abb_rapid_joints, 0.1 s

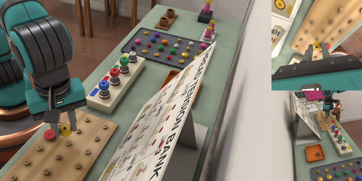R joints 6 7 101 0 72 -166, 713 -71 74, 0 0 -100, -34 -94 0, 28. Camera 1079 -226 536, -50 54 -68, 72 70 2
MoveAbsJ [6.2,6.8,101.0,0.0,71.7,-166.1], vmax, fine, tool0;
g_MoveTo 27.9;

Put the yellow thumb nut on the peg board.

MoveAbsJ [6.1,7.1,102.2,0.0,70.3,-166.1], vmax, fine, tool0;
g_MoveTo 21.0;
